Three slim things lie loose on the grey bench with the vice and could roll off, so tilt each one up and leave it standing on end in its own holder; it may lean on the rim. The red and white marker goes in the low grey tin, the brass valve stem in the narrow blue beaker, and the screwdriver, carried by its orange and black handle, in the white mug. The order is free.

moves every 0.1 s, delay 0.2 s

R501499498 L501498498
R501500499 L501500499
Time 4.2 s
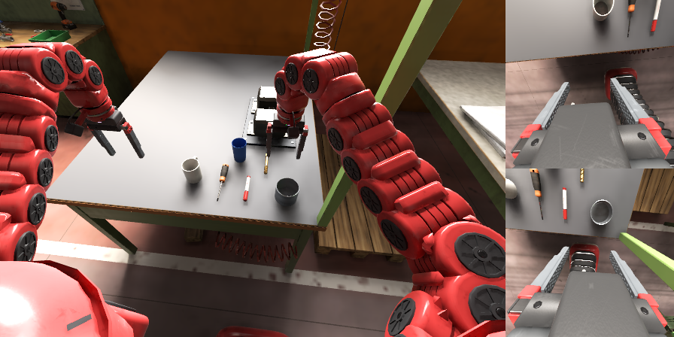C550 R523624365500600500599500489080e545561322 L405618360500600500599500489080e407556311

R501505499e499506502 L501505499e501505502
R501512499e499513502 L501512499e501513502
R501520498e500521501 L501519499e501520502
R501526498e500525501 L501526499e502525501
R501531498e500529501 L501530499e501530501
R501531499e500530501 L501531498e501531501
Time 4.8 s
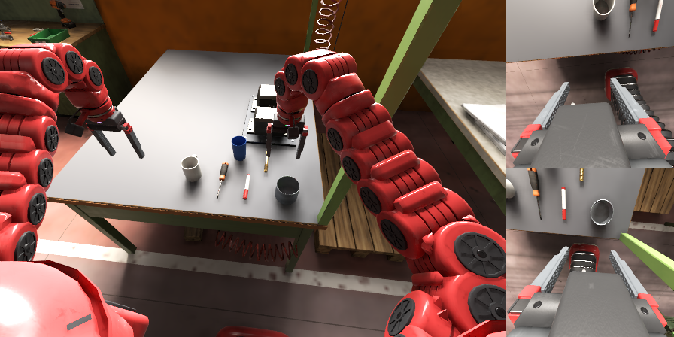C550 R523624365500600500599500489080e545560322 L405618360500600500599500489080e407555311

R502531499e500531501 L501531498e501531502
R502529499e500530502 L501529498e501530502
R501528498e500529501 L501528498e501529501
R501527498e500528501 L501527498e501528502
R501528498e500529501 L501528498e501529502
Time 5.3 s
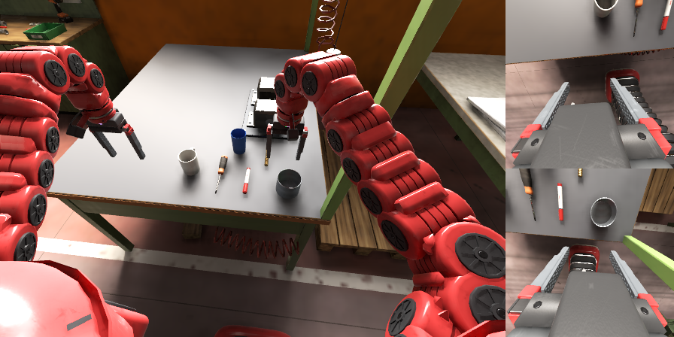C550 R523626365500600500599500489080e545561322 L405619360500600500599500489080e407555311

R501528499e499529501 L501527499e501529502
R501530499e499531502 L501529499e501530502
R501529499e499530502 L501529499e501530502
R501529499e500530501 L501529499e501530502
R501529499e500530501 L501528498e501530502
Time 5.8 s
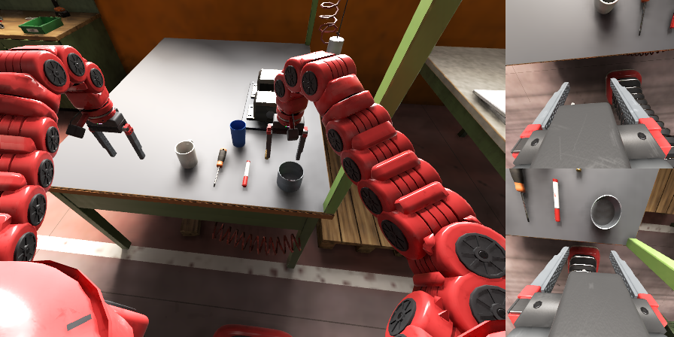C550 R523625365500600500599500489080e545560322 L405619360500600500599500489080e407555311

R501527498e500529501 L501526498e501529502
R501523498e499527502 L501522499e501526502
R501515499e498519503 L501515499e501518504
R501508499e499510502
hold
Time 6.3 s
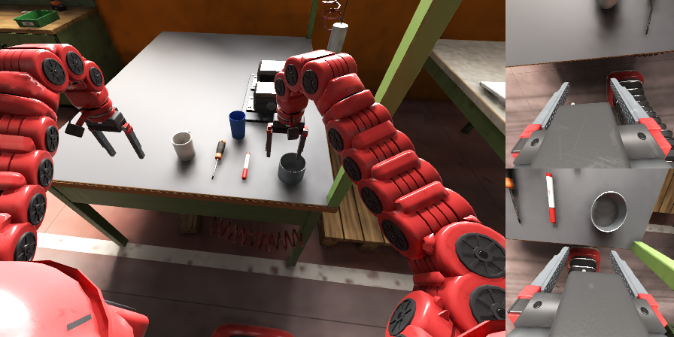C550 R523625365500600500599500489080e545561322 L405618360500600500599500489080e407556311

hold
hold
L500500499
hold
hold
R503496501501500500500 L504500501
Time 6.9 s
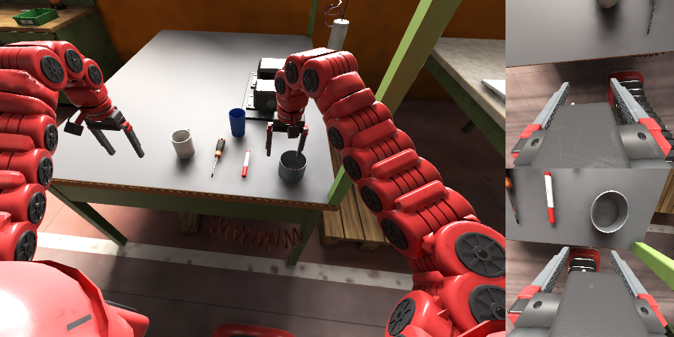C550 R523624365500600500599500489080e545561322 L405617360500600500599500489080e407555311

R507490504 L509503505501500500482
R514480511506501499500 L519506514502500500500e512511513
R521470519511502497500 L530509523504500500500e519516517
R528460527518502494500 L541510533507500500500
R534452533523503493500 L550508540510500499500
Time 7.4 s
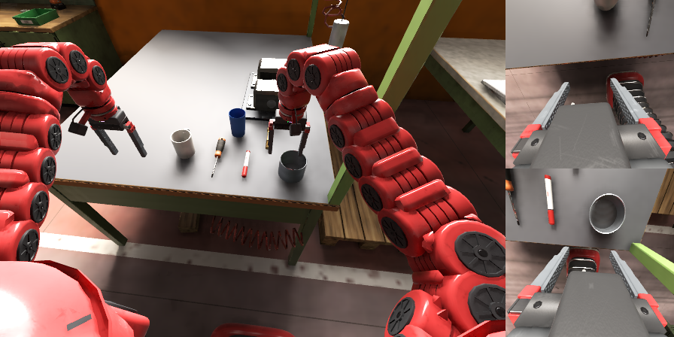C550 R524621367500600502599500489080e546559322 L407619362500600501599500490078e408556313

R536448535526503492500e510488489 L555506543513499499500e535519519
R539445537528504493500 L556504545514499499500
R538444538528503493500 L557504547515499499500
R539443538529503493500 L557506547514499499500
R536446534526503494500 L556510546514499499500
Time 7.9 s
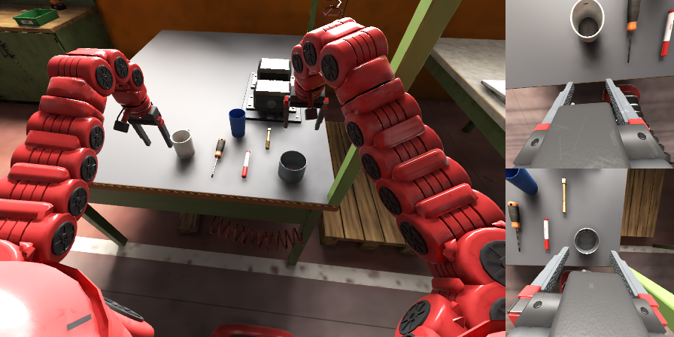C550 R537603380510595531599495484080e551554317 L426623378501599513600500490062e420563321

R531451529523503495500e510496492 L555515545515499499500e542530517
R525461523517502496500e507498497 L551524544515499499500e539537514
R518473516 L548533542515499498500
R511483510505500499500 L541541539515499498500
R506490505 L536546534515500499500
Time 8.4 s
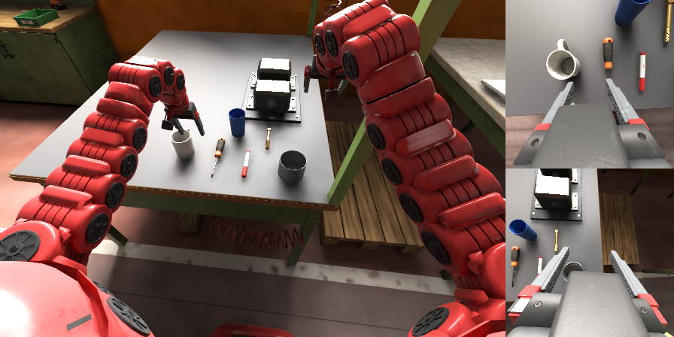C550 R549584393518579558597493479080e556551313 L446627395502596529600501491062e435570328

Re479528515 L529548527513500499500
R500498499501500500500e474532515 L522545521511500499500
Re477529514 L515538515508500499500
L509530509
L506518504
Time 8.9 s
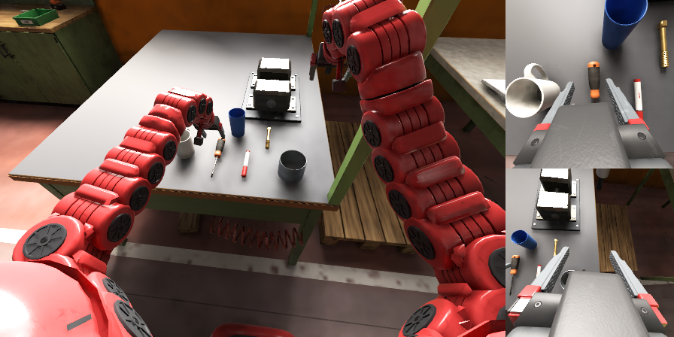C550 R552576397519574564598494479080e554554315 L461646411503589546600500492062e445581331

L502509500
R501499498
hold
hold
hold
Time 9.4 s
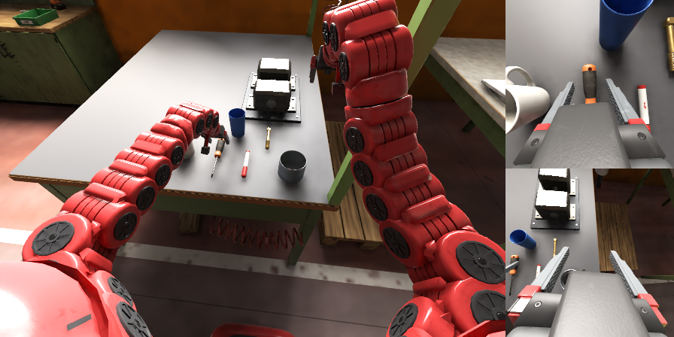C550 R553578396519575563597494478080e550558317 L464654414504587550600500492062e447585332

hold
hold
R501498498 L500497499
R501498497 L501497498
L501497498
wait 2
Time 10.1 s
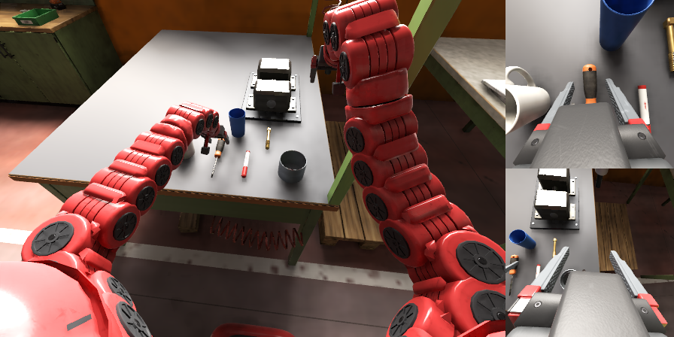C550 R553578396520575563597493478080e551558316 L464654414504587550600500492062e447585332

hold
L500503500
L501507501
L501515502500501500500
L501520503
L500521503
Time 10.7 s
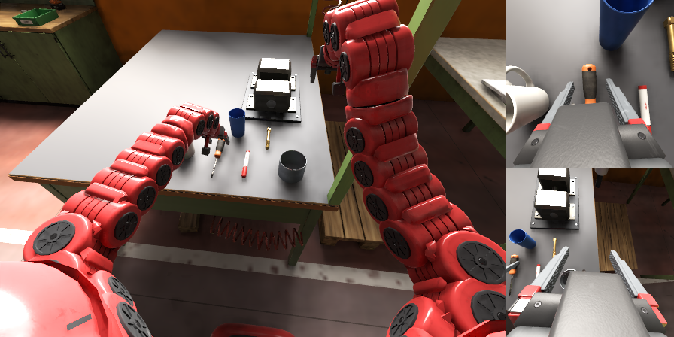C550 R553578396520575563597493478080e551558316 L464656414504587550600500492062e448585332

L501518503501501500500
L500513502
L500509501
hold
hold
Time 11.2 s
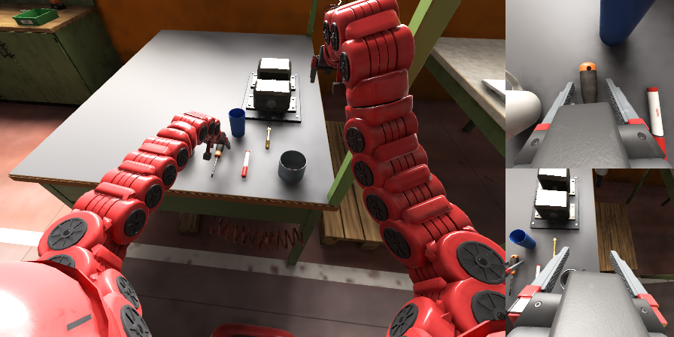C550 R553578396520575563597493478080e551558316 L464664415505586550600500491062e449590334

hold
L500500499500500500460
L500500499500500500460
L500500499500500500460
L500500499500500500460
L501500499499500500466
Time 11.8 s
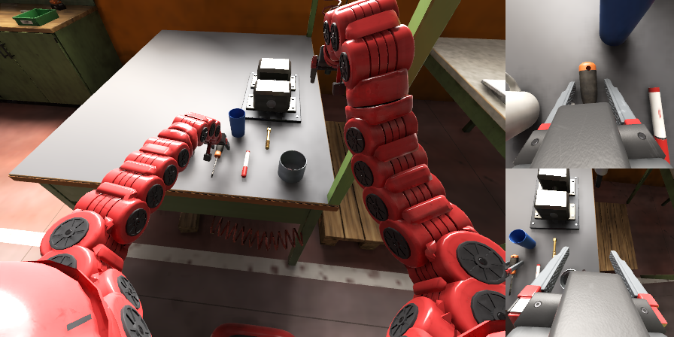C550 R553578396520575563597493478080e551558316 L464664416505586550600500491048e449591335

hold
hold
hold
L500494499
L500486499501500500500
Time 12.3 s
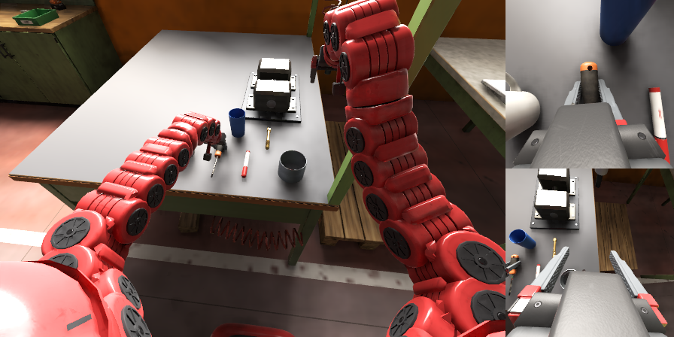C550 R553578396520575563597493478080e551558316 L464664416505587550600500491033e449591335

L498472500503500501500
L496462501505499501500
L496464501506499501500
L496474502505499501500
L498484502505499500500
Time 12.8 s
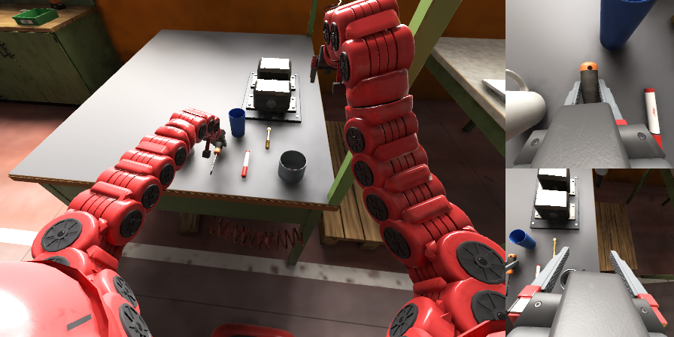C550 R553578396520575563597493478080e551558316 L464658416504585552600501491033e448587333

L499489501504500500500
L498489501504500500500
L497489500504500501500
L498489500504500501500
Re501500502 L503489501504501501500e501501497
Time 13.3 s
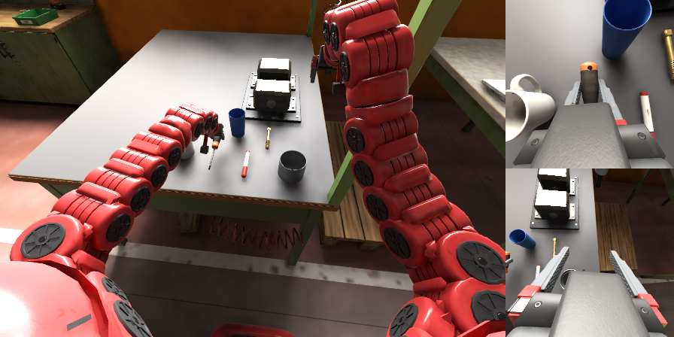C550 R553578396520575563597493478080e551558316 L463651417503582558600502492033e446584330

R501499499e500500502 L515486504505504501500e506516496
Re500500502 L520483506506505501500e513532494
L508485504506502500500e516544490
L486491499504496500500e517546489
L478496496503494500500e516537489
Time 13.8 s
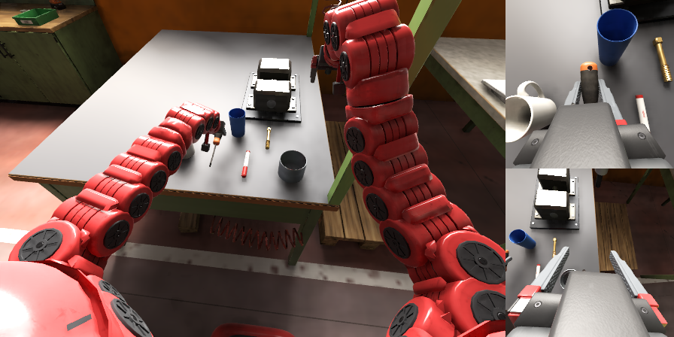C550 R553578396520575563597493478080e551558316 L466646418504578562599504489033e448586328

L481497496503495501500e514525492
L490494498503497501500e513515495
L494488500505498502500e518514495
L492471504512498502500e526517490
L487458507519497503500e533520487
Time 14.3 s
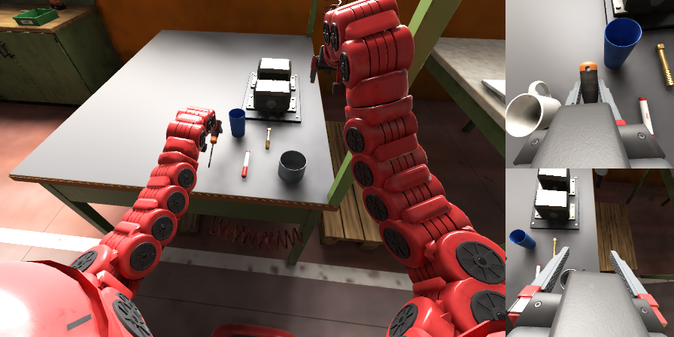C550 R553578396520575563597493478080e551558316 L461643418501575566600504493031e453600324

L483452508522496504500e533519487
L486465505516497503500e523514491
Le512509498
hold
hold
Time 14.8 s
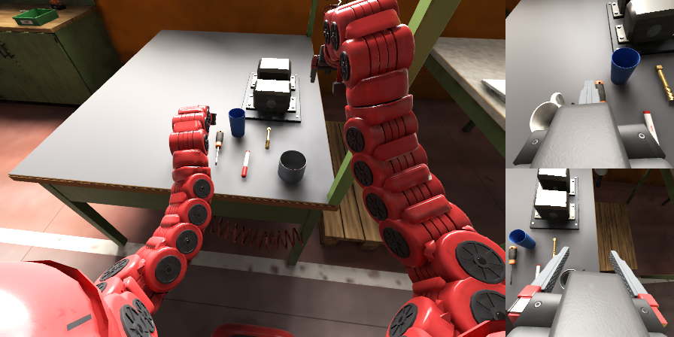C550 R553578396519575563597493478080e550558317 L456629421497559580600508497000e464606319

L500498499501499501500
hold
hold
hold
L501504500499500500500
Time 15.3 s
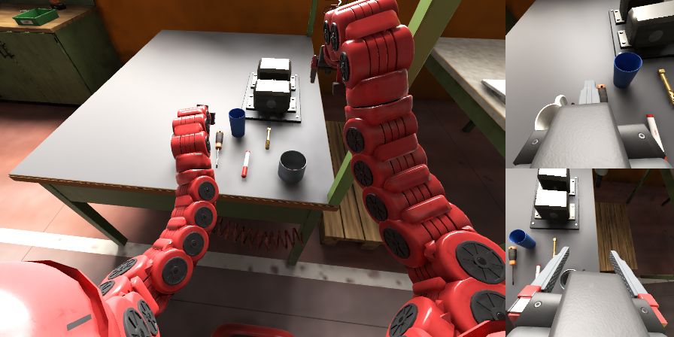C550 R553578396520575563597493478080e551558316 L456628421496557582600510499000e466607319

L503511502496500499540
L507522504490499497540e489501517
L511531505484498496540e481491527
L513541506478497495540e474480537
L512547506475497495540e471468544
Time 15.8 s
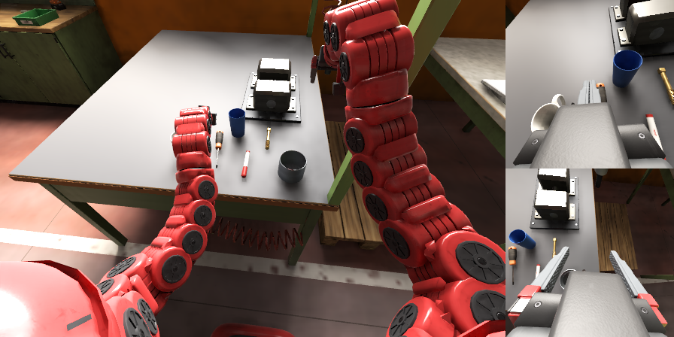C550 R553578396519575563597493478080e551558317 L457631422496560580600509499008e465608321

L508547503474496495500e476458545
L503539500478496495500e482454542
L500526499484496495500e492460532
L499516498491497496500e496469521
Le499481512
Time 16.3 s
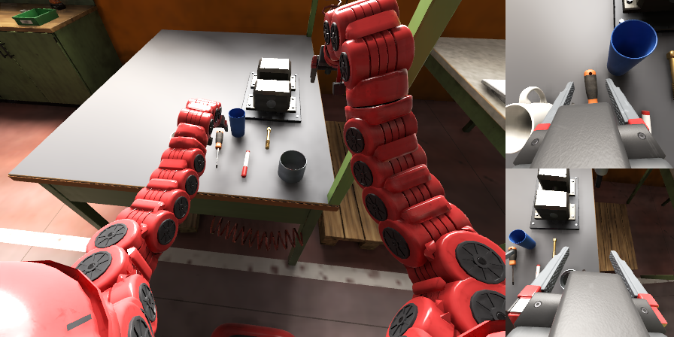C550 R553578396520575563597493478080e551558316 L462649425497582557600503501062e456596336

L500503497498499499500
L501500498
hold
hold
hold
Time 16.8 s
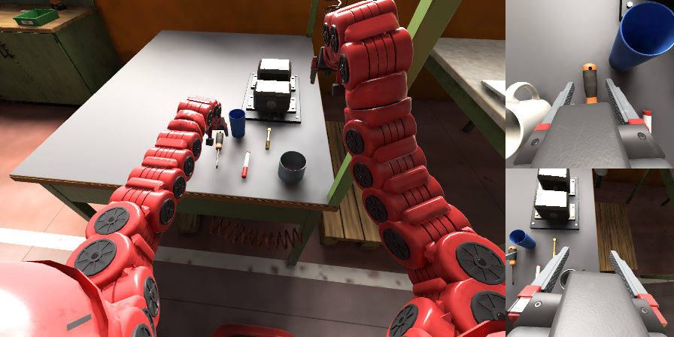C550 R553579396520575563597493478080e551559316 L462655425498587550600500504062e455590341

hold
hold
hold
L498499498
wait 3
L500498498
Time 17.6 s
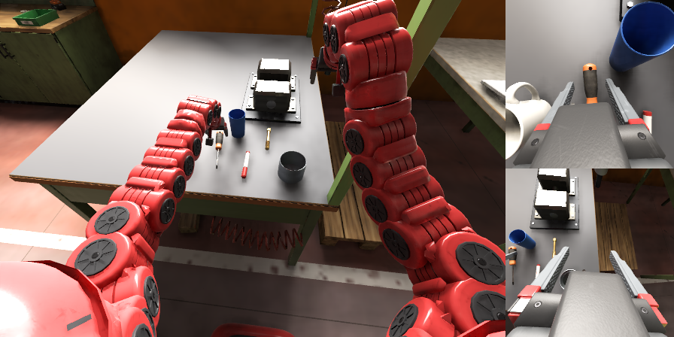C550 R553579396520575563597493478080e550559316 L461655425498587550600500504062e455590341

hold
L500500499
L501504500
L501509501500501500500
L501516502
L502520502500502500500
L501519503
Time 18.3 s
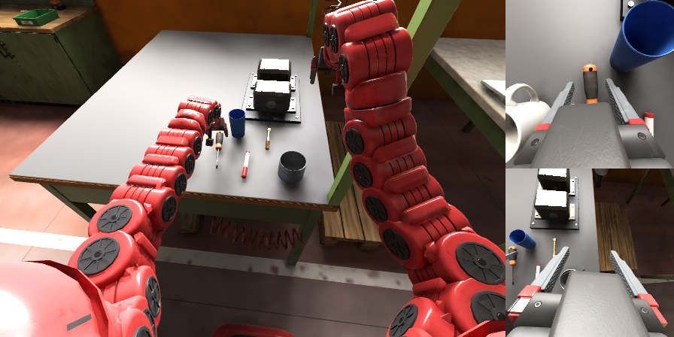C550 R553579396520575563597493478080e550559316 L461656426498586550600500504062e455590342

L501516501
L500512498e514515502
Le511514500
Le507510500
L500499497e504503501
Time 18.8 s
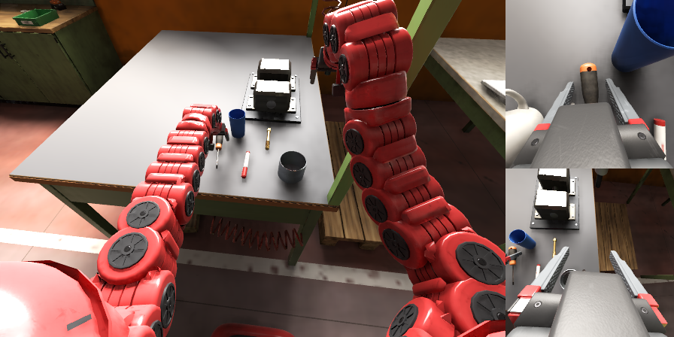C550 R553579396519575563597493478080e550559316 L462664428500587550600499502062e459592344

Le502498503
Le502496503
Le501495504
L500498497500500501460e501494504
L499498497500500501460
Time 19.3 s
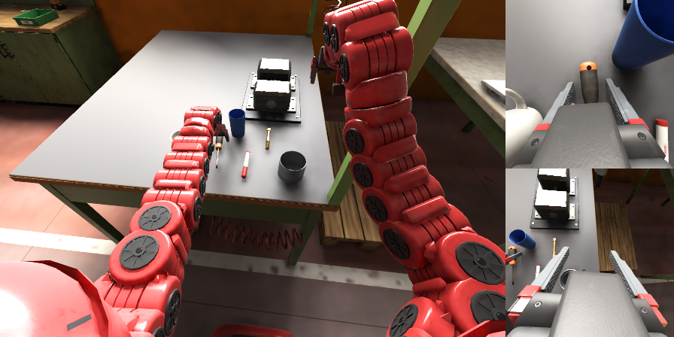C550 R553579396520575563597493478080e550558316 L462665428499587550600500502062e461596343

L499498497500500500460
L500498497500500500460
L500498498500500500467
Le501490502
Le501493501
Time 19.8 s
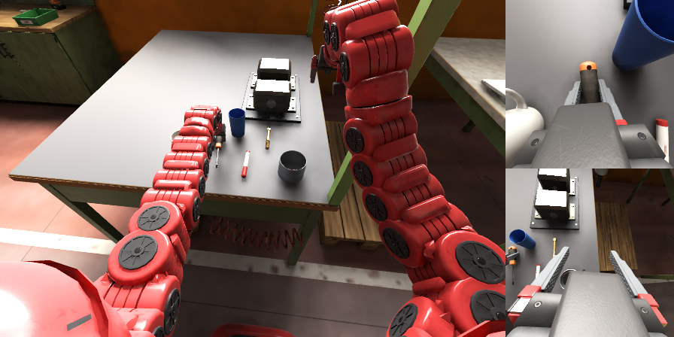C550 R553578396519575563597493478080e550558316 L462664427499587550600500502033e461596343

Le500499499
Le500498499
Le500497499
Le500497499
Le500496499
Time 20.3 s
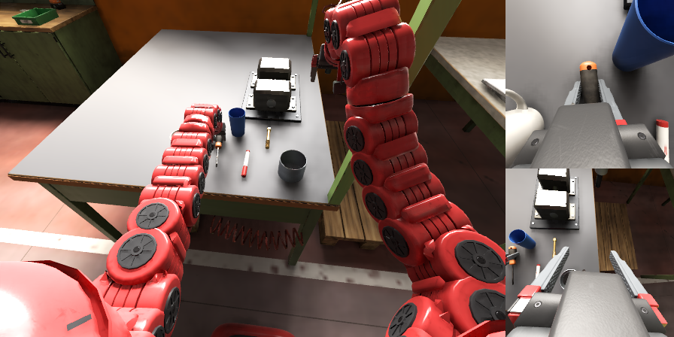C550 R553577396519575563597493478080e550557316 L462663428499587550600501502033e461594344

Le500497499
Le500496499
L500497497
L500493497e499497499
L499486497
L498475497502499500500
L496466498504498501500
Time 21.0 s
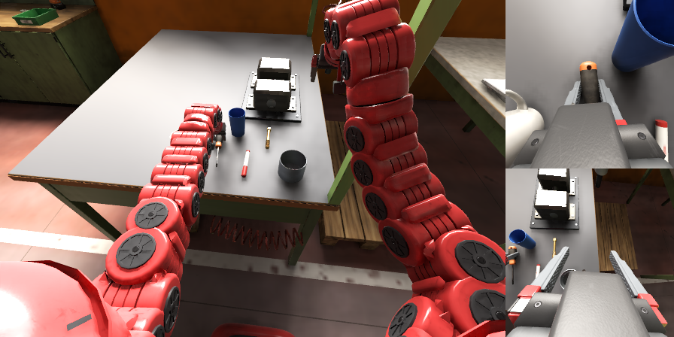C550 R553578396520575563597493478080e550557316 L462663428499587550600501502033e461593344

L495461500509495502500
L493456503513493503500
L490453503517491504500
L484445503521489505500
L479440502524488505500
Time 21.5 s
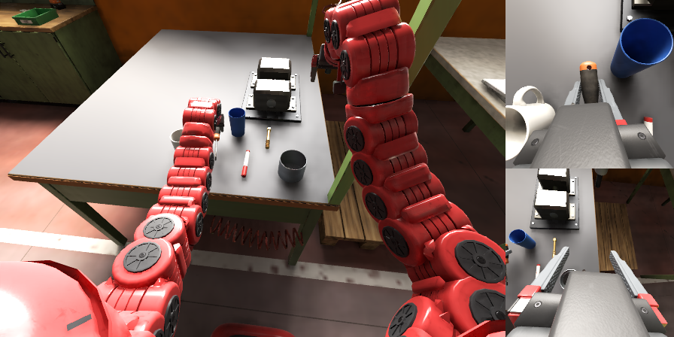C550 R553577396520575563597493478080e550557316 L460648428494581558600502507033e462601339

L474435503527488505500
L470435502529488504500
L464436502530489504500
L461441501530490503500e492521485
L455444500530491503500
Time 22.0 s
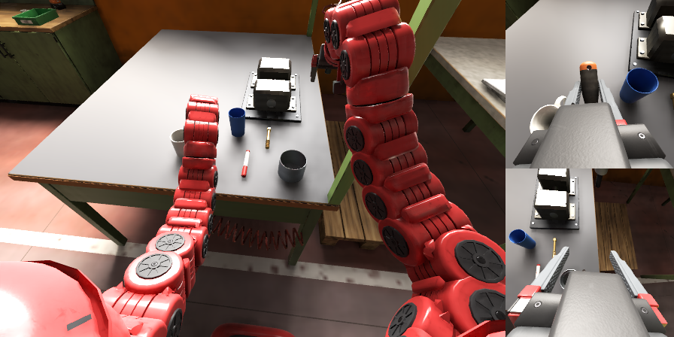C550 R553577396519575563597493478080e550557317 L451625429479557580597502523033e464609332

L450449499530491502500
L445457497530493502500
L444467497528494501500
L447481496524496501500
L455493496518498501500
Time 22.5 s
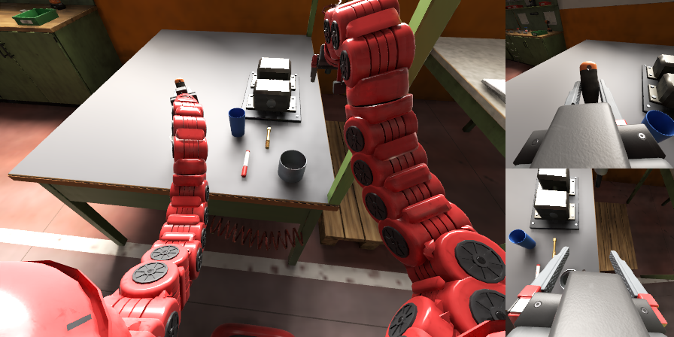C550 R553578396520575563597493478080e550558317 L432604429468521592594493535033e458618326

L466501496511499501500
L477503497
L488501498503500500500
hold
L498499498
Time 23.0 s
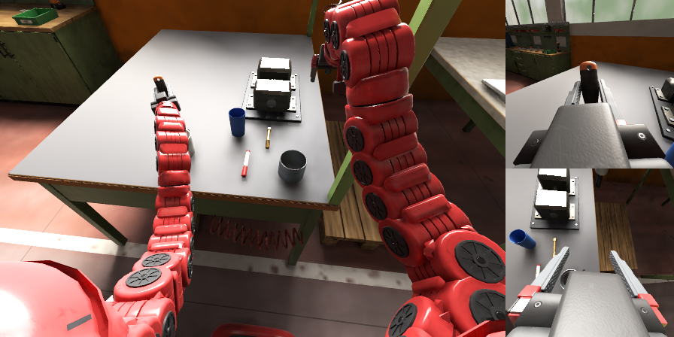C550 R553578396520575563597493478080e551557317 L417602428465502594593487535033e448626321

hold
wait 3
L501498500
L502498500
L502498500
hold
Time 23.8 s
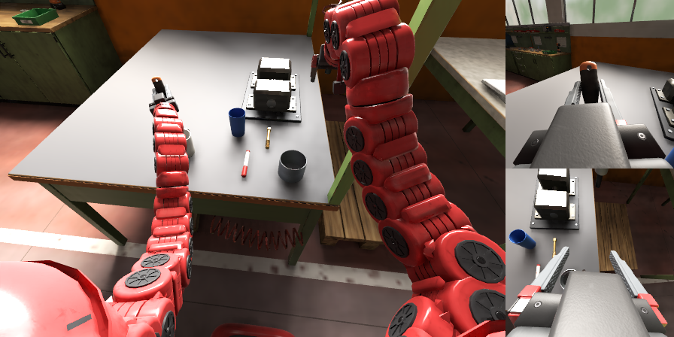C550 R553578396520575563597493478080e551558317 L416603428465502594593487535033e446626321

hold
L501504497
L503511495
L505523491
L507533489
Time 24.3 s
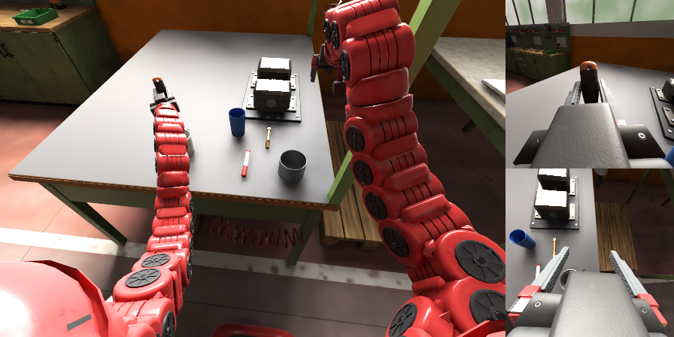C550 R553578396520575563597493478080e551558317 L416603428465502594593486535033e447626321

L508538487
L508537488
L507534488
L506530490
L505523491
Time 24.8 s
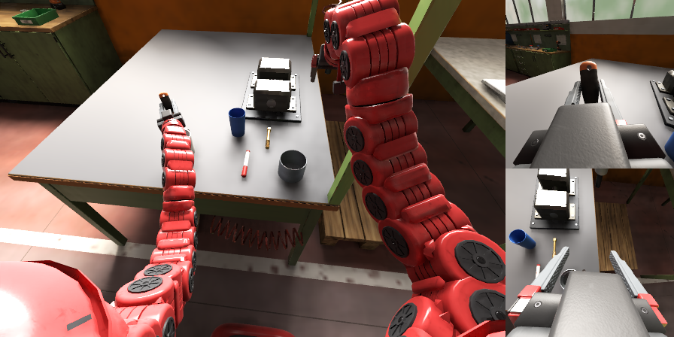C550 R553578396520575563597493478080e551557317 L419615425465501594593487535033e449635315

L504518493
L503514494
L502510496
L501505497
hold
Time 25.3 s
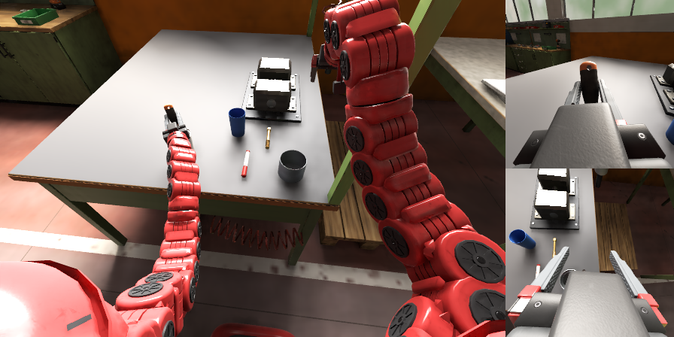C550 R553578396520575563597493478080e551558317 L421626421465501594593487535033e451641311

hold
hold
L500499499500500500521
hold
hold
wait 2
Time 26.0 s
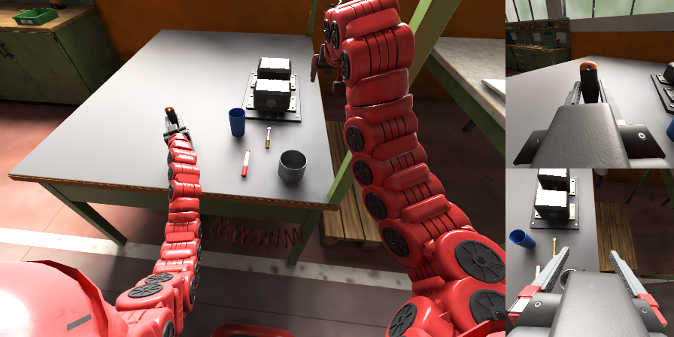C550 R553578396520575563597493478080e551558317 L421628421465502594593487535035e451642310

hold
L501498498
L502496493
L505494487
L508490477
L512486468
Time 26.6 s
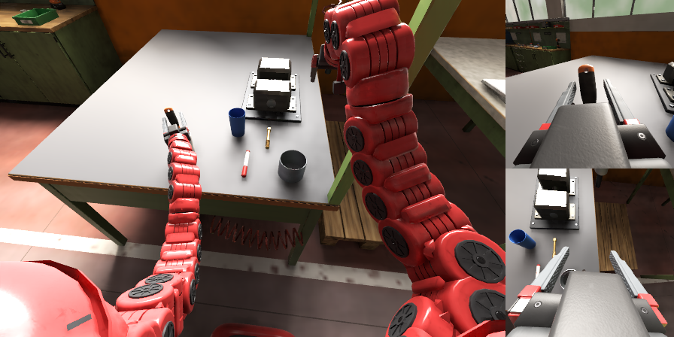C550 R553578396520575563597493478080e551558317 L421628421465502594593487535054e452642310

L520484458496500501500
L531484453492502501500
L545489459488504502500
L558496469484506502500
L566503483482507502500
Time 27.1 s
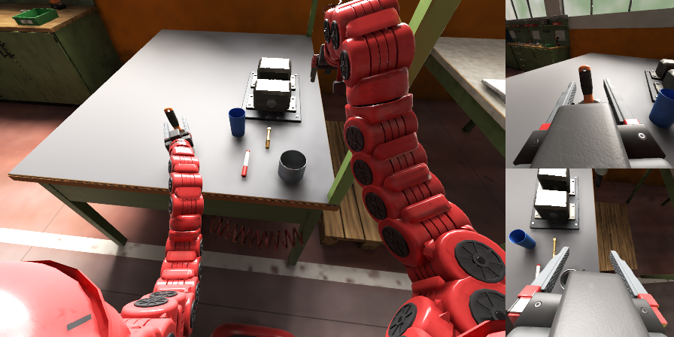C550 R553578396520575563597493478080e551557317 L430622406466506594593489534054e454645300

L571509493481507501500
L572513501481508501500
L572517505481509501496
L571519508481510501500
L571520510482511500500
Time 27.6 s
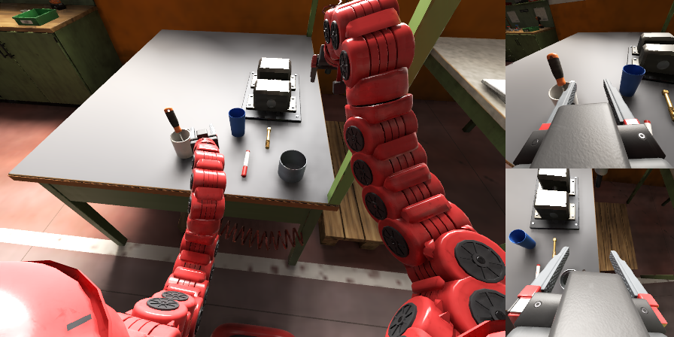C550 R553578396520575563597493478080e550558317 L456625401475528593597498526054e465639300

L570521512482511499500
L569525513482512499500
L568527514482513499500
L565530514482514498500
L563532514483514498500
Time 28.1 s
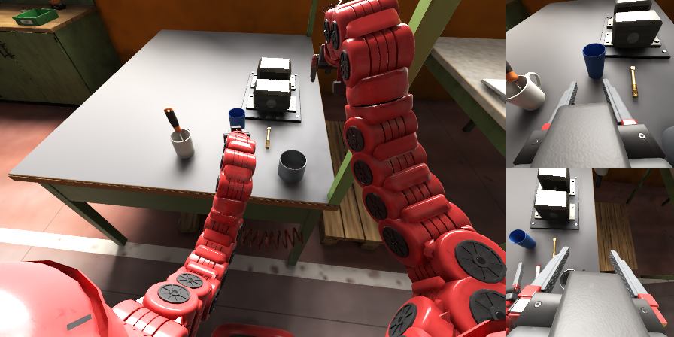C550 R553578396519575563597493478080e550558317 L484635406489551585599503511050e480631309

L559536513483514497500
L550535512486512498500
L540533510490509498500
L528526507494506498500
L518519505
